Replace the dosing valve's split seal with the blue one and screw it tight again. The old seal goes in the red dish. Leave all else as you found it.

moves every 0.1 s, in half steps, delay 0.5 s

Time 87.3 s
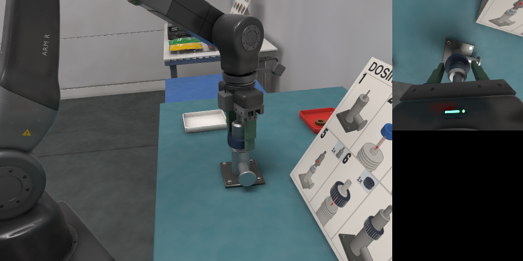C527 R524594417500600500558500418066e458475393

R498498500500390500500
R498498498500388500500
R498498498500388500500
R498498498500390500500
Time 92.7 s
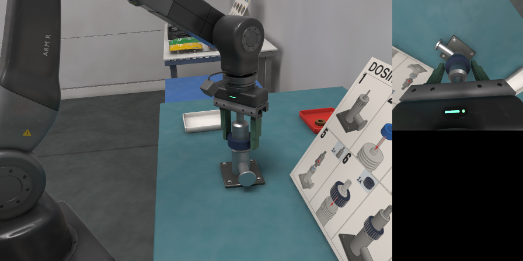C527 R524594418500600500428500570066e459475393

R498500498500438498500
R498498500500412500500
R498498500500398500500
R498500500500390500500
R498500498500388500500
R500498498500388500500
R498498498500390500500
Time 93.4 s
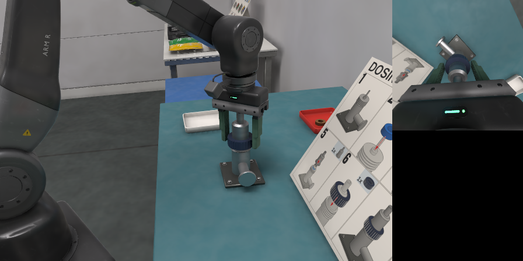C527 R524595417500600500411500545066e458475393

R498498500500390500500
R498498500500388500500
R498500500500388500500
R498500500500388500500
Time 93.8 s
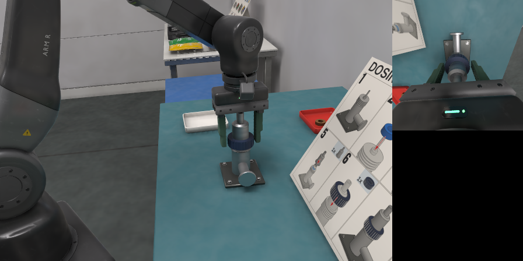C527 R524595418500600500406500467066e458475393

R498498500500388500500
R498498498500388500500
R498498498500390500500
R498500500500390500500
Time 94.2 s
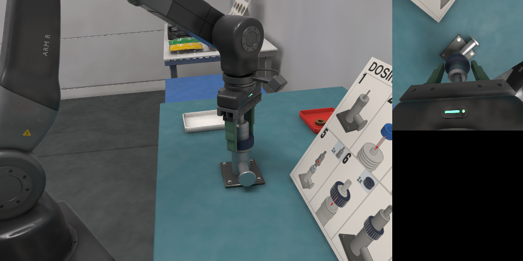C527 R524594418500600500460500408066e458475393

R500498500500388498500
R500498500500388498500
R498498498500388500500
R498500498500388500500
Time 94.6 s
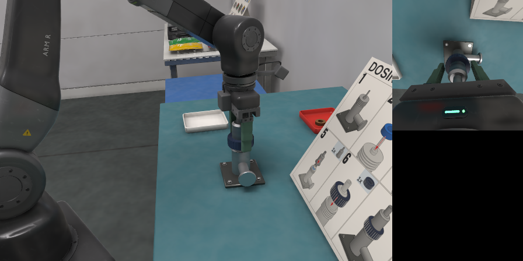C527 R524595417500600500541500409066e459475393

R498500500500390500500
R498498500500390498500
R498498500500388498500
R498498498500388500500
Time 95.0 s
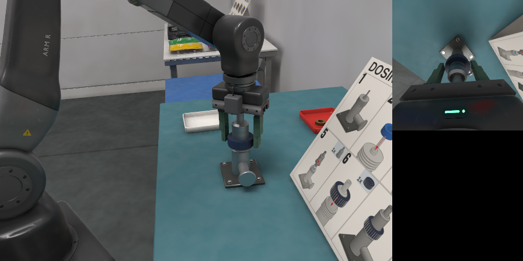C527 R524594418500600500595500468066e459475393

R498500498500388500500
R498500500500388500500
R498498500500390500500
R498498500500394500480
